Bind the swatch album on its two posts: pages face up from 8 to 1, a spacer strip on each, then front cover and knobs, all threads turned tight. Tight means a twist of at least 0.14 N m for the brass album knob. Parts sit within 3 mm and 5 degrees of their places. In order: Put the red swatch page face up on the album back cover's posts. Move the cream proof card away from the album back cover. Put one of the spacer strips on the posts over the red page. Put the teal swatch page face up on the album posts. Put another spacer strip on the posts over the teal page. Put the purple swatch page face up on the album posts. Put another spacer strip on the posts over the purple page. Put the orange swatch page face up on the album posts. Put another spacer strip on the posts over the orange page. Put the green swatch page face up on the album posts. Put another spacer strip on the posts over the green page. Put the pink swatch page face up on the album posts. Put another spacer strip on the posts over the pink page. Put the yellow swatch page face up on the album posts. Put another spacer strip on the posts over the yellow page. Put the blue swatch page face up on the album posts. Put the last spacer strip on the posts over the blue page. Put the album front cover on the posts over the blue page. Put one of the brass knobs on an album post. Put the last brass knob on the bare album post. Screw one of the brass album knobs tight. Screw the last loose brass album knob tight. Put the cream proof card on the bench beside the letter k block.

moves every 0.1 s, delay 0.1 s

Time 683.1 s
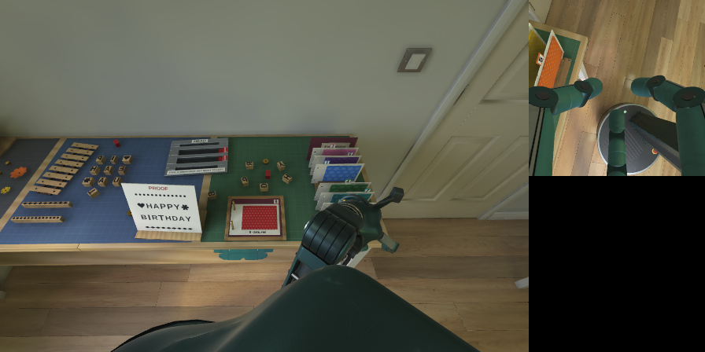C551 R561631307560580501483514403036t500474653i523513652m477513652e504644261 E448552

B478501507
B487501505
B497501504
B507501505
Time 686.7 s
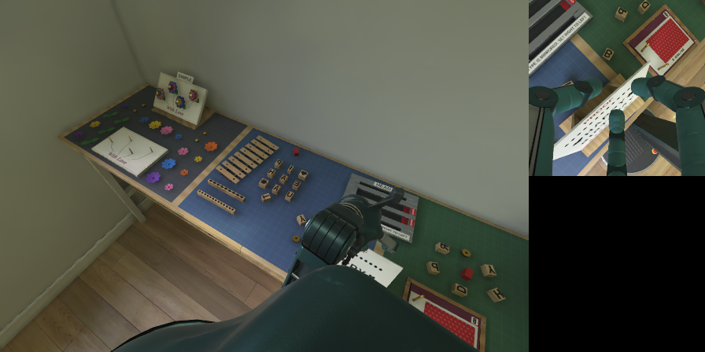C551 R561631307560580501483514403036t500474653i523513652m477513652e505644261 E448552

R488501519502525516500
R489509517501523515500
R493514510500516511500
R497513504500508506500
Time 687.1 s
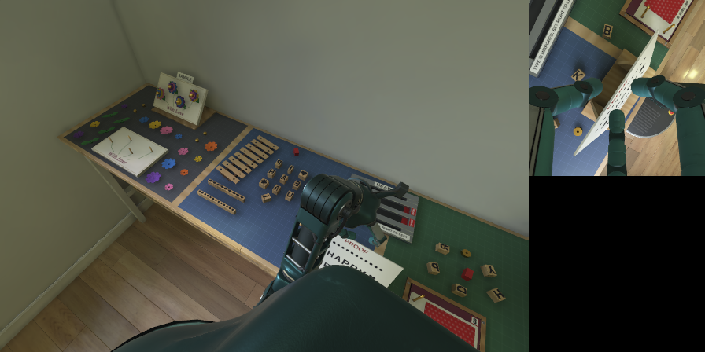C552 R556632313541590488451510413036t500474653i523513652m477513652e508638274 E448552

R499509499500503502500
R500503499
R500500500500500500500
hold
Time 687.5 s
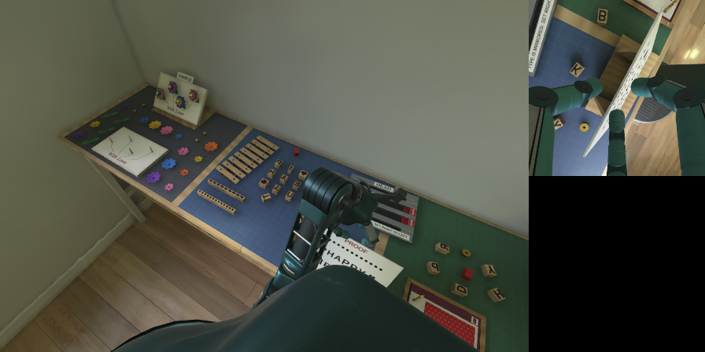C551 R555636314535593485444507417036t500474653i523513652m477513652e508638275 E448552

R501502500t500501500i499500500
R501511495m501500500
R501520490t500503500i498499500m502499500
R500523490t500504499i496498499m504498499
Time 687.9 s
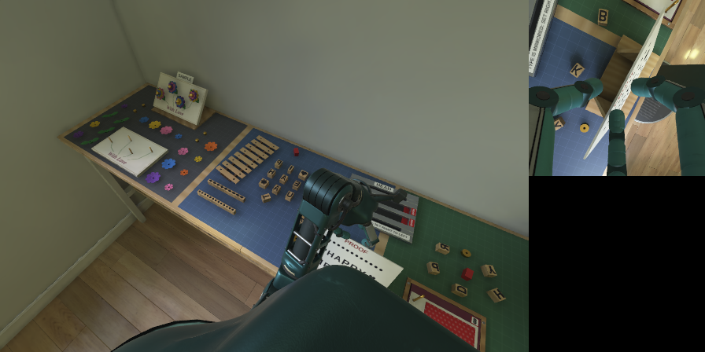C552 R555638313535593485444507417035t500474653i522513652m477513652e508639273 E448552

R500520492t500509497i489494496m511494496
R501515495t500501500i499500500m501500500
R502509498t500507498i492496497m508496497
R501504500t500497501i503502502m497502502
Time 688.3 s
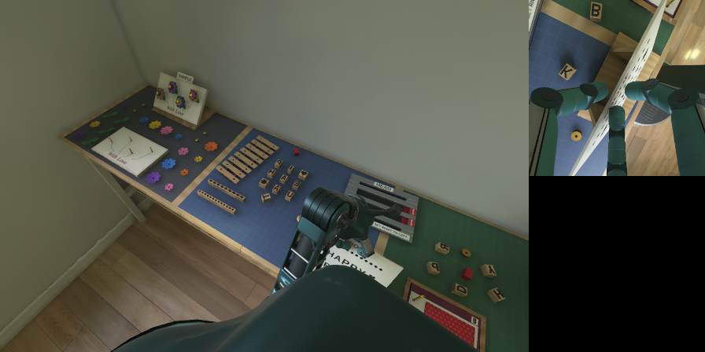C551 R556646310535593485444507417020t500481651i515509650m484509650e505643265 E448552

Rt500498501m497502502
Rm495503503
Rt500501501i500500501m499501502
Rt500504500i497498500m503498500
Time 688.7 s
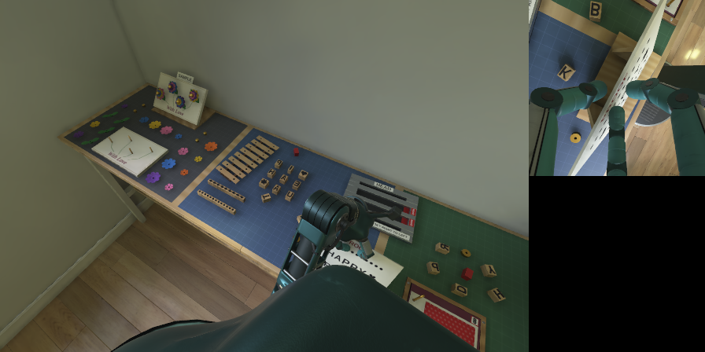C551 R556647310535593485444507417025t500479652i518510652m482511652e504643264 E448552

Rt500505500i496498500m505497500
Rt500505500i496498500m506497499
Rt500505500i496498500m505497499
Rt500505500i496498500m505497499
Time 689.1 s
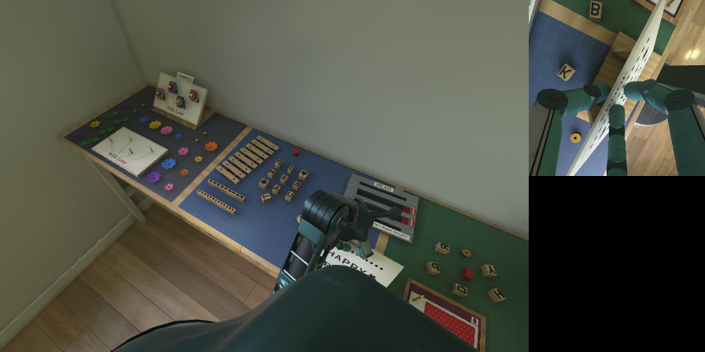C552 R556647310535593485444507417018t500484652i515509652m484509653e504643264 E448552

Rt500501500i496498500m505497500
Rt500499500i496498500
Ri496498500m506497499
Ri496498500m506496499
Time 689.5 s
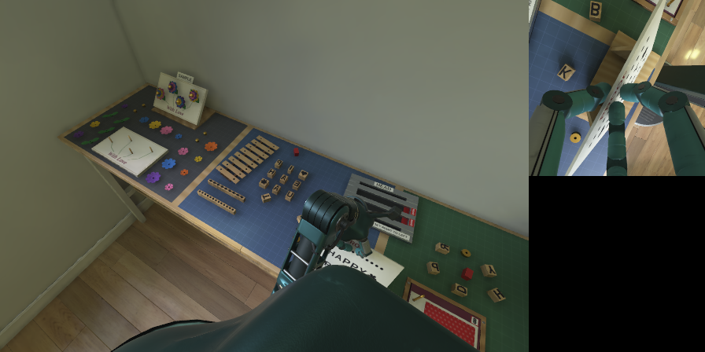C551 R556647310535593485444507417011t500485653i511506652m487507653e504643264 E448552

Ri496498500m506497499
Ri496498500m506497499
Rt500508497i493496496m508495495
Rt500520489i479488483m523487482
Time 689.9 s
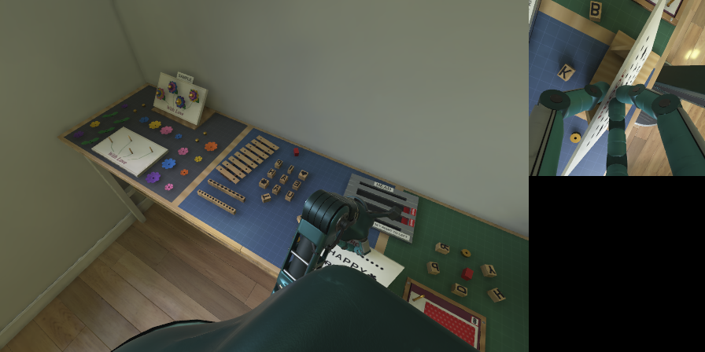C551 R556647310535593485444507417006t500483653i506504653m492505654e504643264 E448552

Rt500531480i468482468m534480467
Rt500533477i467481465m537479462
Ri468481467
hold
Rm536479464
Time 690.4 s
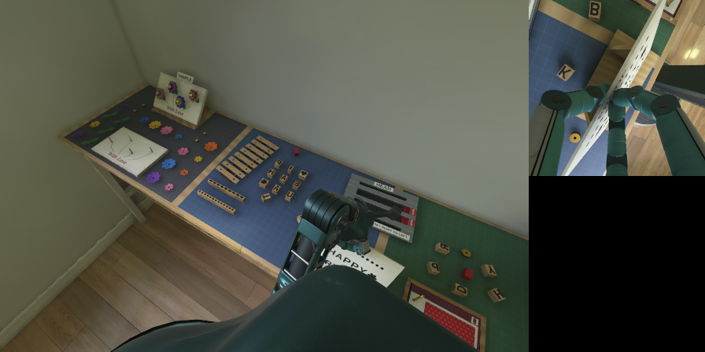C551 R556647310534593484444506417000t500486652i503502650m493504652e504643265 E448552

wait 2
R500499500
R500496500
R500490500
R501486500
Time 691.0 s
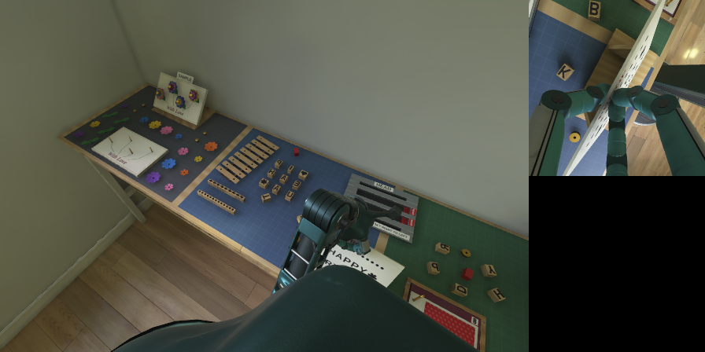C551 R556647310534593484444506417000t500486652i503502650m494504652e505643265 E448552

R501490500t500531479
Rt500529480
hold
hold
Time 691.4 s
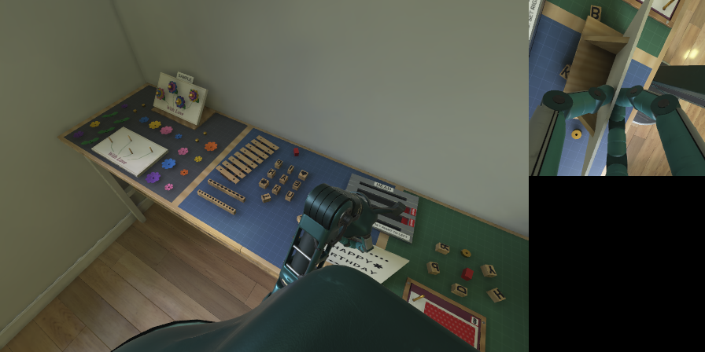C552 R556643310534593484444507417000t500489651i503502650m494504652e506642267 E448552

R500493501
R503486504
R509480508
R516479511
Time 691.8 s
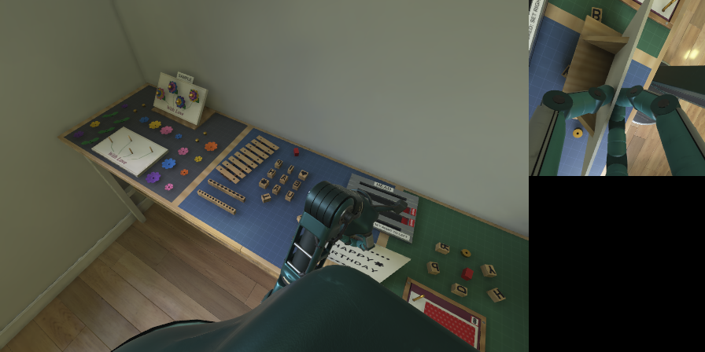C551 R557640310535593485444507417000t500489651i503502650m494504652e507641270 E448552

R527481514500501500500
R538484517
R548489518500501500500
R554494519
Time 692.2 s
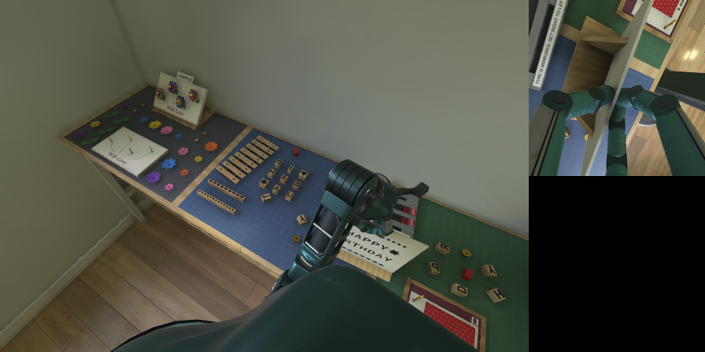C552 R567633316534593484443506418000t500489651i503502650m494504652e516634278 E448552

R558497519501502499500
R559498519
R557499518501501499500
R554500517501501499500
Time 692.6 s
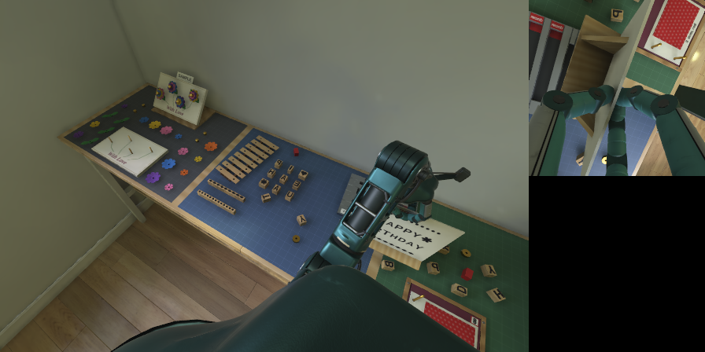C552 R590631324534593483441506419000t500489651i503502650m494504652e529624283 E448552

R549499516
R543499514
R533499510501500499500
R522499507
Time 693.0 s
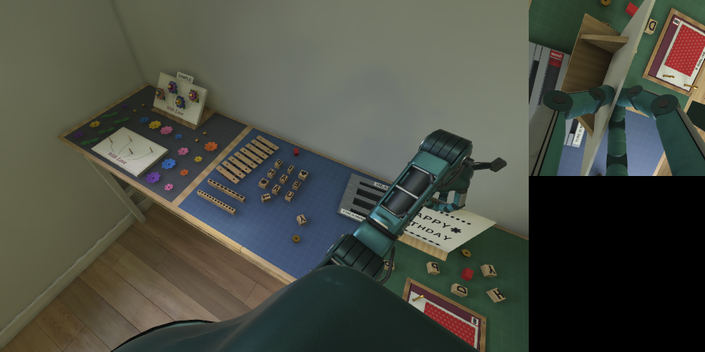C552 R611631331533593482440506420000t500489651i503502650m494504652e540611287 E448552

R511499504
R503499502501500499500
hold
hold
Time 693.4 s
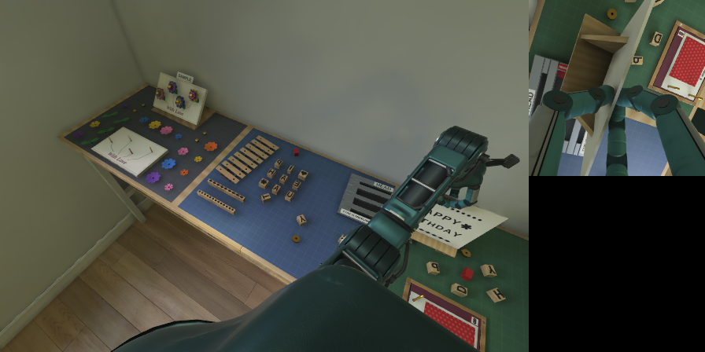C552 R618631333533593482440506420000t500489651i503502650m494504652e543606288 E448552

hold
hold
R499499500
hold
B500500499
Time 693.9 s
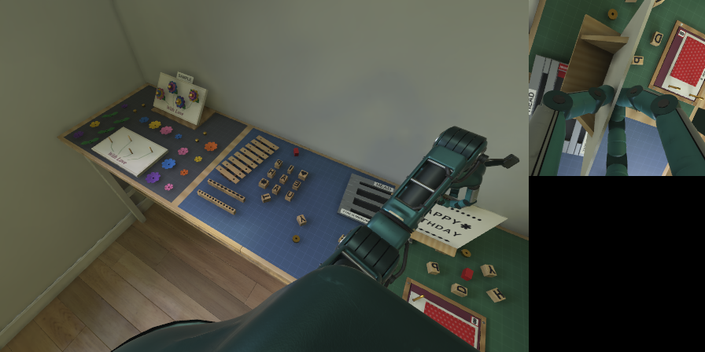C552 R617631333534593483440507420000t500489651i503502650m494504652e543607288 E448552

B500500498
R499499501 B501500497
B501500496
R499499501 B501500495
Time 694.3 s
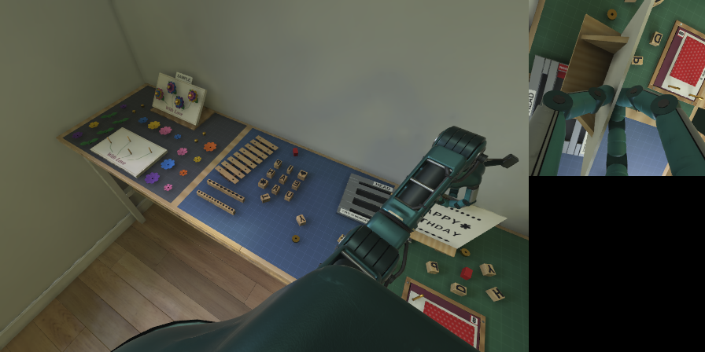C552 R617632333534593483440507420000t500489651i503502650m494504652e543607288 E448552

R498499502500499500500 B501500495
R497499502 B501500495
R496499503500499500500 B501500494
R496499503500499500500 B501500493
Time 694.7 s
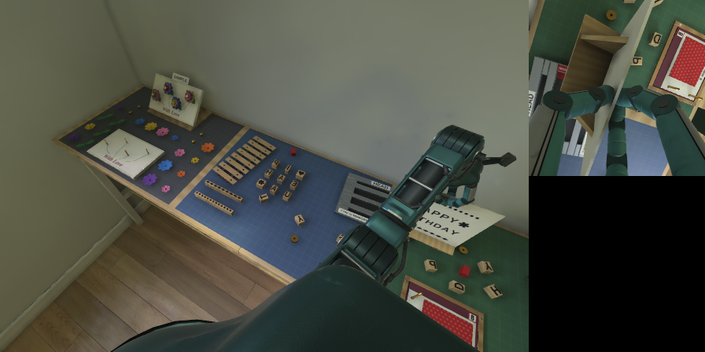C552 R616631334534593483441507420000t500489651i503502650m494504652e543607288 E448552

R497499503 B502500492
R496499504501498500500 B502500492
R495499505 B502500492
R494499505500498499500 B501500491
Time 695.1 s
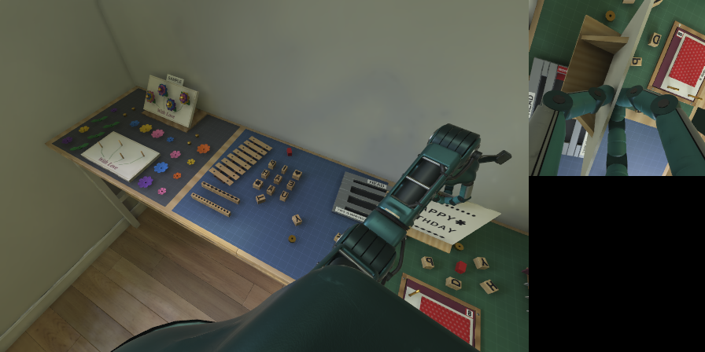C552 R615631336534593484443507418000t500489651i503502650m494504652e542607289 E448552

R495499505 B502500490
R494499505500498500500 B502500489
R494499505 B502500489
R493499506500498500500 B502500489
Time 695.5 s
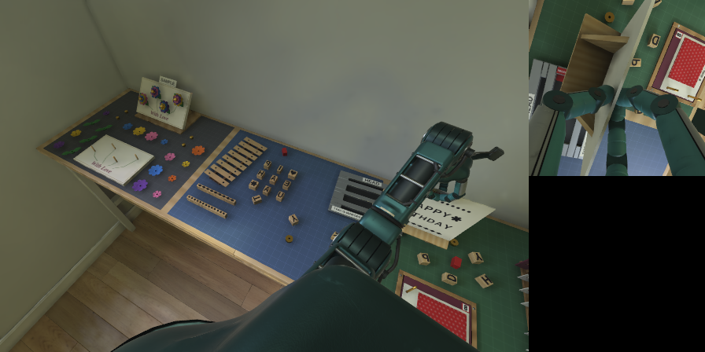C552 R613631338535592484445507417000t500489651i503502650m494504652e541607290 E448552

R493499506500497500500 B503500488
R492499507 B503500487
R491499507501498500500 B503500486
R491499508501497500500 B503500486
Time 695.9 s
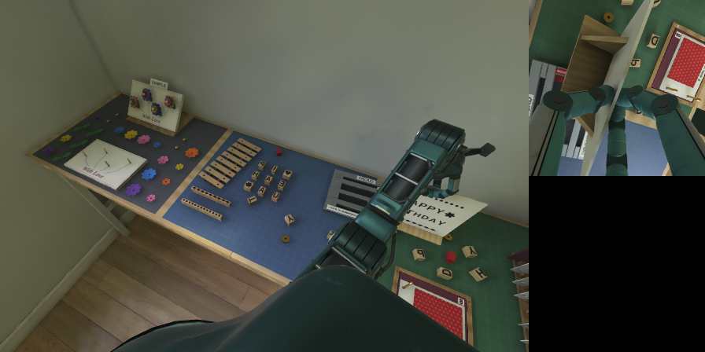C552 R610631341535592485447507415000t500489651i503502650m494504652e539608291 E448552

R492499507500497500500 B503500485
R491499508500497500500 B503500485
R490499508500497500500 B503500484
R489499508500497500500 B503500484
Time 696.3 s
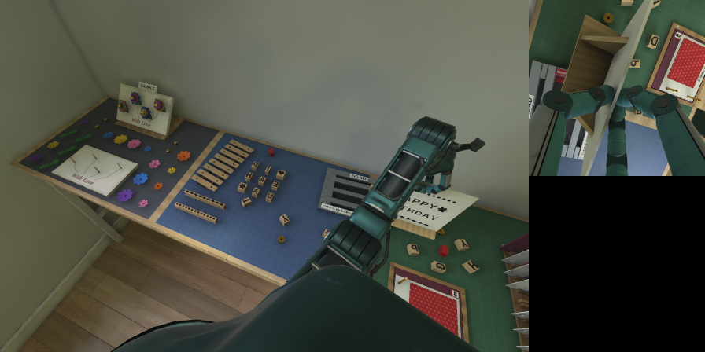C552 R606631344536593487451507413000t500489651i503502650m494504652e538608292 E448552

R488499508500497500500 B503500483
R488499509500497500500 B503500482
R488499509500497500500 B504500482
R488499509500496500500 B504500482
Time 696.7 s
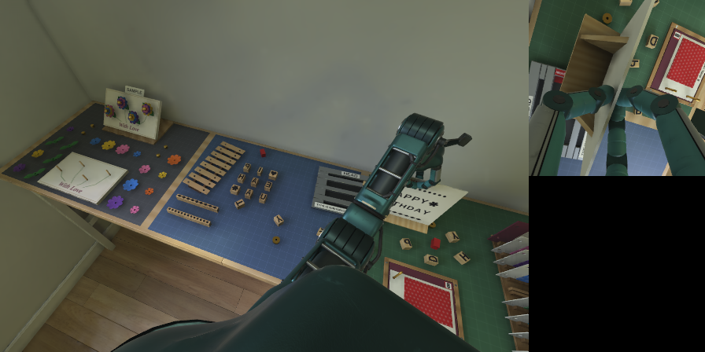C552 R602631348536593489455507411000t500489651i503502650m494504652e535609293 E448552

R487499509501496500500 B504500481
R486499510501496500500 B504500480
R486499509500496500500 B504500480
R485499509500496500500 B504500480
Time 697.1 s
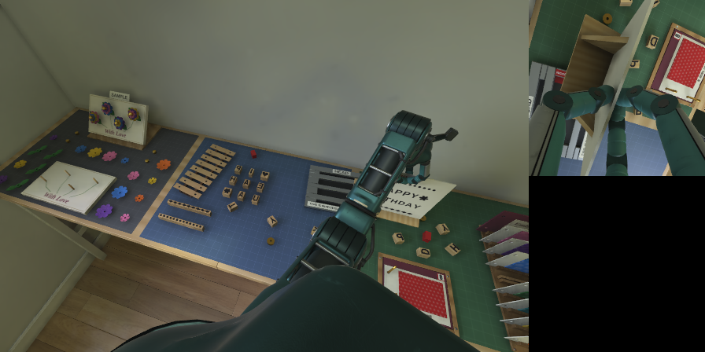C552 R596631352537593491460507409000t500489651i503502650m494504652e533610294 E448552

R485499509500496500500 B504500480
R484499509500496500500 B504500479
R484499509500496500500 B504500478
R484499509500496500500 B504500478
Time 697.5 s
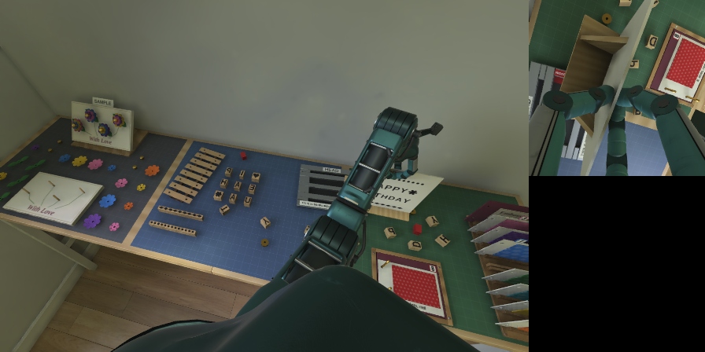C552 R590631356537593493466507406000t500489651i503502650m494504652e530611296 E448552

R484499509501496500500 B505500478
R483499509501496500500 B505500478
R481499509500495500500 B505500477
R481499509500495500500 B505500476
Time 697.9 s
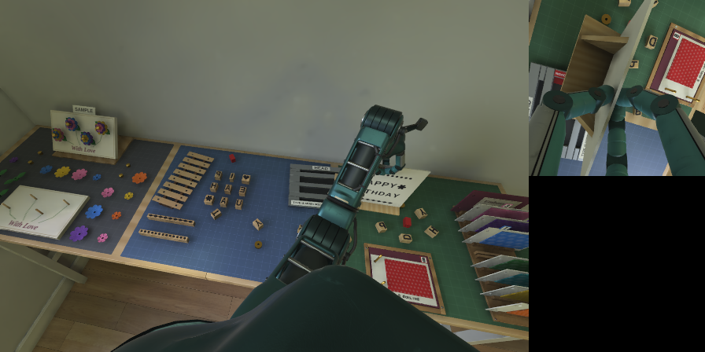C552 R583631360538593496471507404000t500489651i503502650m494504652e526612297 E448552

R482499509500496500500 B505500476
R481500508500496500500 B505500476
R480499508500495500500 B504500476
R479499508500495500500 B505500475
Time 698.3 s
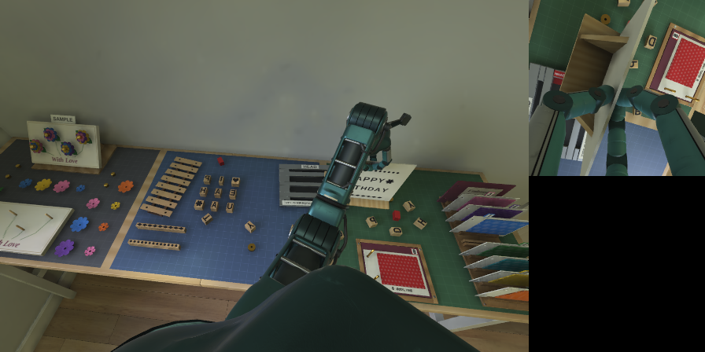C552 R575632364538593498478507403000t500489651i503502650m494504652e522614298 E448552

R480498508501495500500 B505500475
R480499508501495500500 B505500475
R479500507500495500500 B505500475
R478500507500495500500 B505500474
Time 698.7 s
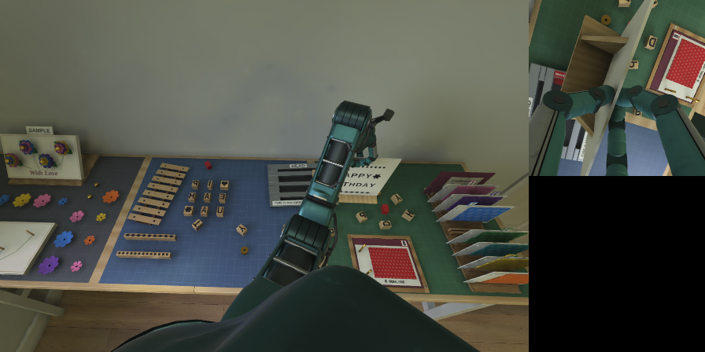C552 R567631367538592501485507401000t500489651i503502650m494504652e518615299 E448552

R478499506500495500500 B505500474
R478498506500495500500 B505500474
R478499506500495500500 B506500474
R477499506500494500500 B506500474
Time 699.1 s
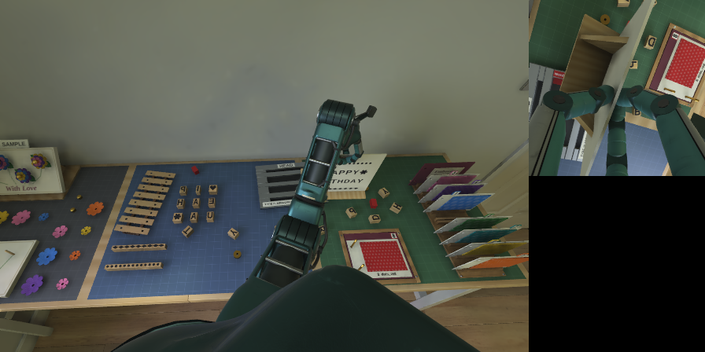C552 R557631370538592503492507401000t500489651i503502650m494504652e514617300 E448552

R477499505500494500500 B505500474
R476500504500495501500 B505500474
R477499504501495501500 B505500473
R477499504501495500500 B505500473
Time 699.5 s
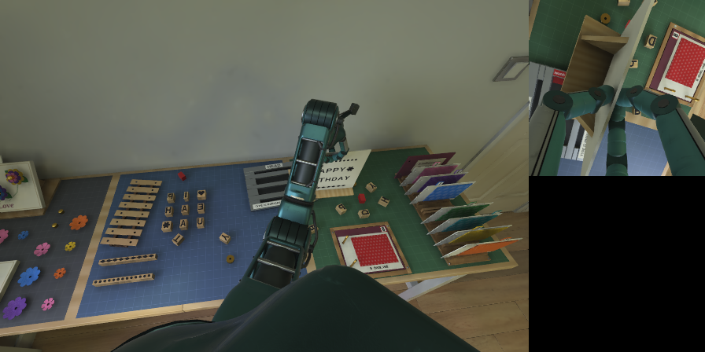C552 R548632372537593506500507400000t500489651i503502650m494504652e510618300 E448552

R477499503500495500500 B505500473
R476499502500494500500 B506500474
R475499502500494500500 B506500474
R475499502500495500500 B506500473
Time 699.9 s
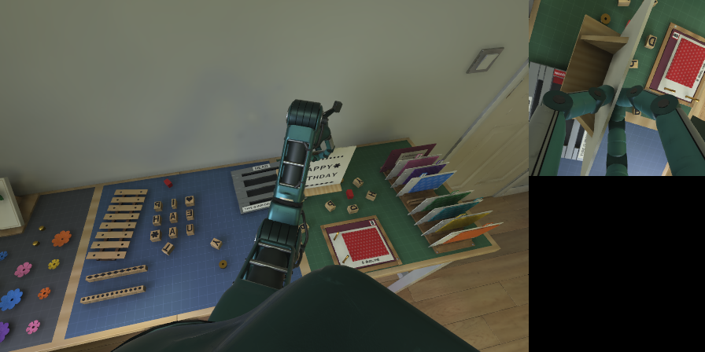C552 R538631374537592510509507401000t500489651i503502650m494504652e505620300 E448552

R476499502500495500500 B505500473
R477499501500495500500 B505500473
R477499500500495500500 B505500474
R476499500500494500500 B506500474
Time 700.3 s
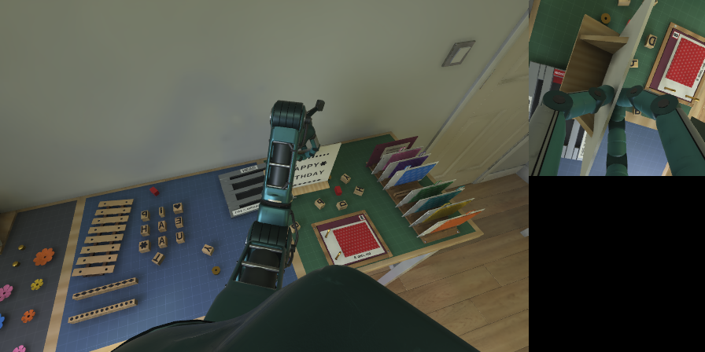C552 R528631374536592512516507402000t500489651i503502650m494504652e501621299 E448552

R475499500500494501500 B506500474
R475500499500495501500 B505500473
R476499499500495500500 B505500473
R478499498501495500500 B505500474
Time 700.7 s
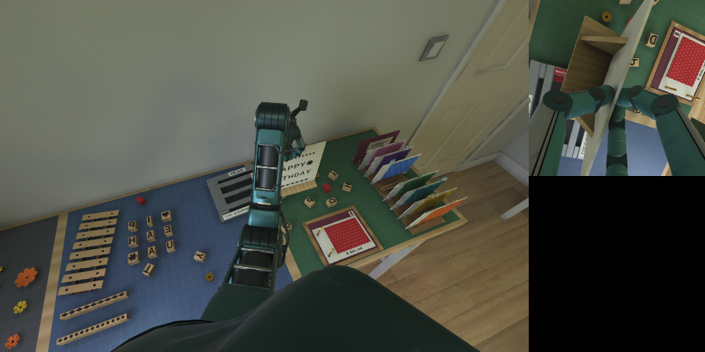C552 R518632374535593515524507403000t500489651i503502650m494504652e497622299 E448552

R477499498501494500500 B505500475
R476500497500494500500 B505500474
R476499497500495500500 B505500474
R477499496500495500500 B506500474
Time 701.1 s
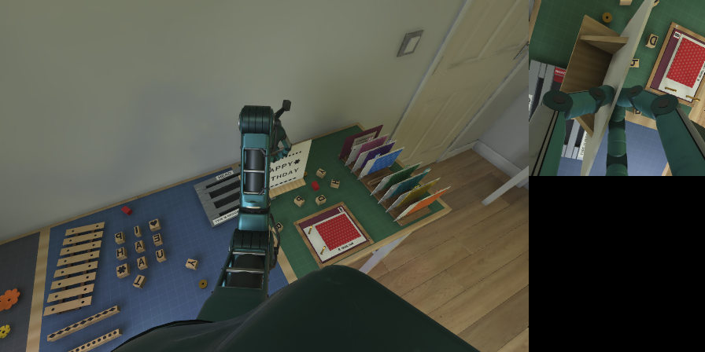C552 R508632373534592518532507405000t500489651i503502650m494504652e492624298 E448552

R477499496500495501500 B505500475
R477499496500495501500 B505500475
R477499495500495500500 B505500476
R478499494500495500500 B505500476
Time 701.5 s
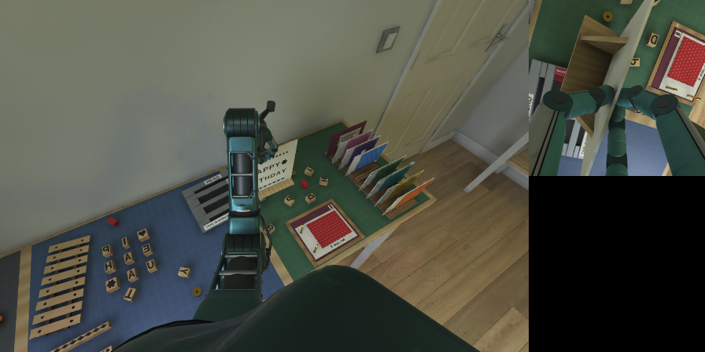C552 R498631372532593520538507408000t500489651i503502650m494504652e488625296 E448552

R478499495500495500500 B505500476
R479499495500495500500 B505500476
R480499494500495500500 B505500477
R480499493500495500500 B505500477
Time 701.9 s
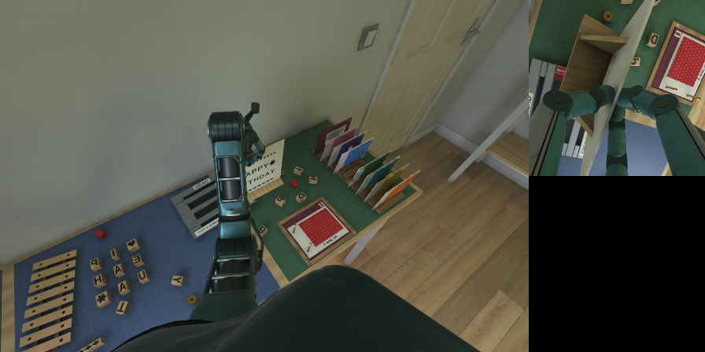C552 R489631370531592523545507411000t500489651i503502650m494504652e484626295 E448552

R480499493500495501500 B505500477
R480500493500495501500 B504500477
R480500493500496500500 B504500478
R480499493500496500500 B504500479
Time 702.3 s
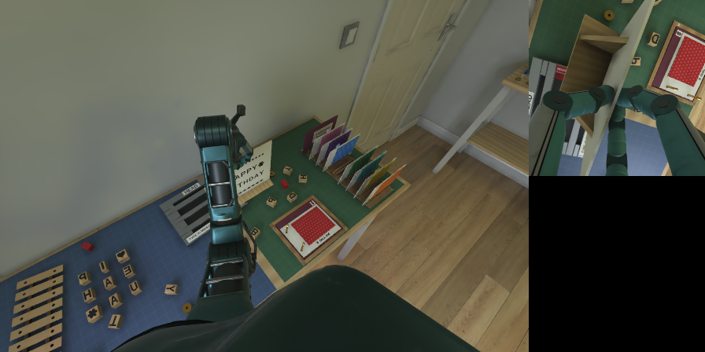C552 R481632367529593525551507415000t500489651i503502650m494504652e481627293 E448552

R481498493500496500500 B505500479
R482499492500495500500 B505500479
R483500492500495500500 B504500479
R483500492500496500500 B504500480
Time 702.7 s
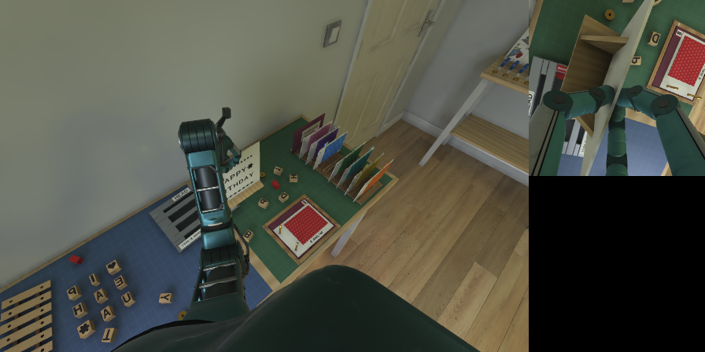C552 R473631364527593526557507418000t500489651i503502650m494504652e477628291 E448552

R484499492500496501500 B504500481
R483499491500496501500 B504500481
R483499492500496500500 B503500481
R484499492500496500500 B504500482
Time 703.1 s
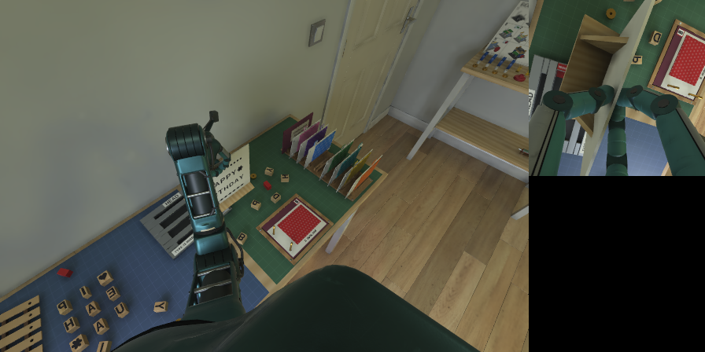C552 R465632361525593528562507422000t500489651i503502650m494504652e474629289 E448552

R486499492501496500500 B504500483
R486499492501496500500 B504500483
R486499492500497500500 B503500483
R487499492500497500500 B503500484
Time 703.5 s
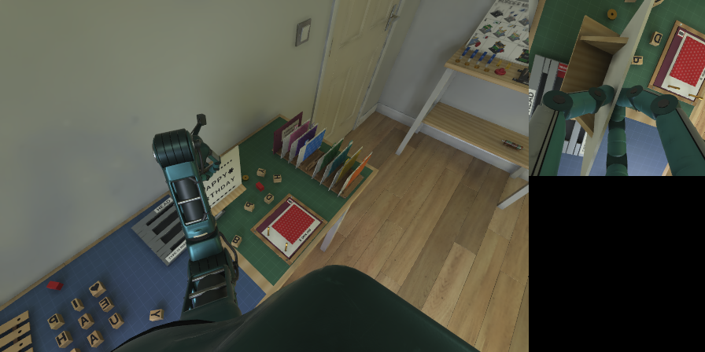C552 R459631357524592530566507425000t500489651i503502650m494504652e472630287 E448552

R488499492500497500500 B503500485
R488499492500496501500 B503500485
R487499492500497501500 B503500486
R488500492500497500500 B503500486
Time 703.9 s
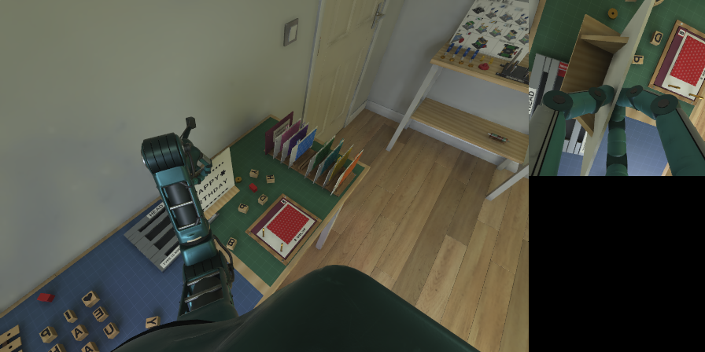C552 R454631354522593531570507429000t500489651i503502650m494504652e469631286 E448552

R489499492500497500500 B503500487
R490499493500497500500 B502500487
R490499493500497500500 B502500488
R491499493 B502500489
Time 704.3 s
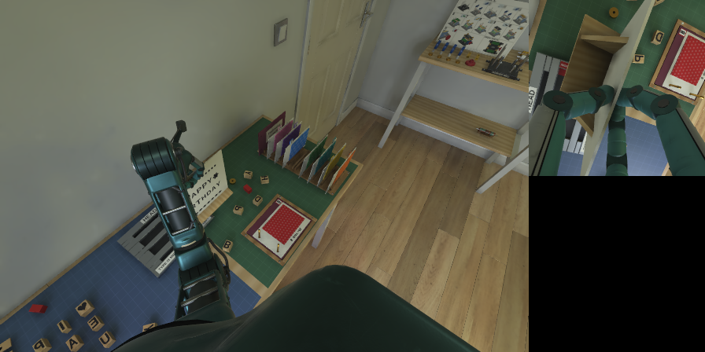C552 R449631351521592532573507431000t500489651i503502650m494504652e468631284 E448552

R491499493500498500500 B503500490
R491499494500497501500 B502500490
R491500494 B502500490
R493500494500498500500 B502500491
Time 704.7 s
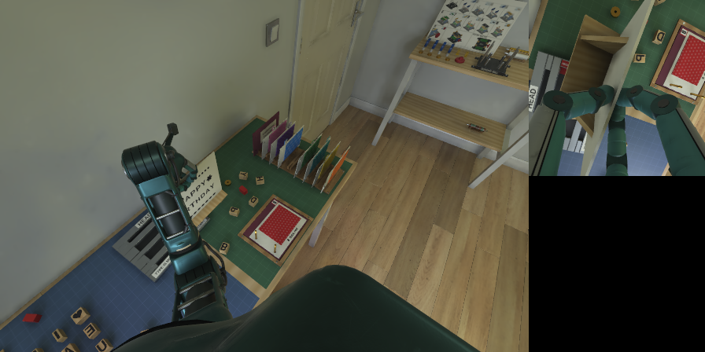C552 R446631349520593532575507434000t500489651i503502650m494504652e466632283 E448552

R494499494500498500500 B502500492
R494499495500498500500 B501500493
R494499495 B501500493
R495499496500499500500 B501500494
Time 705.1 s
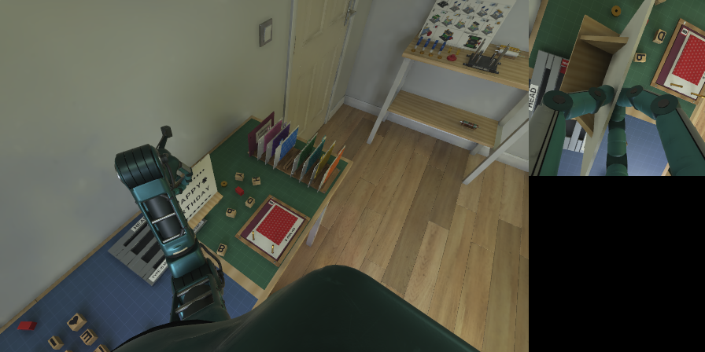C552 R443631346519593533577507436000t500489651i503502650m494504652e465632282 E448552

R495499496500498500500 B501500494
R495499497 B501500495
R496499496 B501500496
R496499497500499500500 B501500497
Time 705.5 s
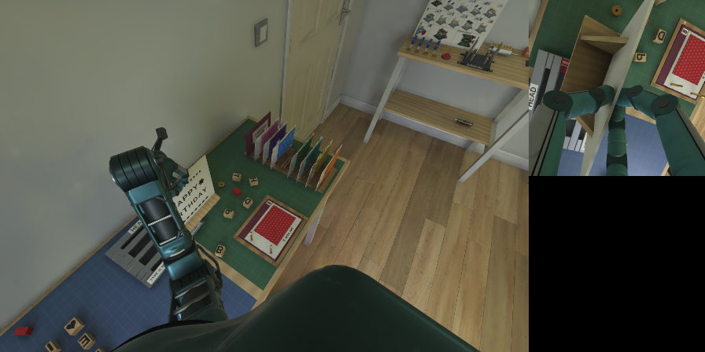C552 R441631345519593533578507438000t500489651i503502650m494504652e464632281 E448552

R496499497 B501500497
R497499498
R498499498501499501500 B500500498
hold
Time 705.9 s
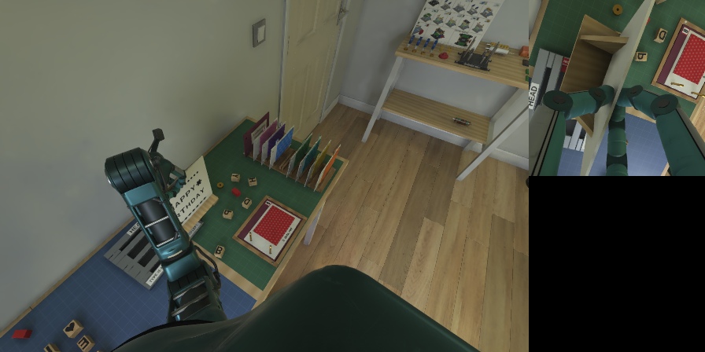C552 R439631344518593533578506438000t500489651i503502650m494504652e463632281 E448552

R499499498
R498499498
hold
hold
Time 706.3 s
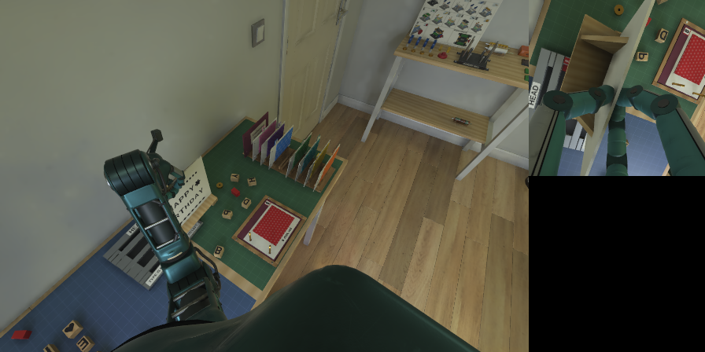C552 R439631343518592534579507439000t500489651i503502650m494504652e463633280 E448552

hold
hold
R501499508500501500500
R501499519
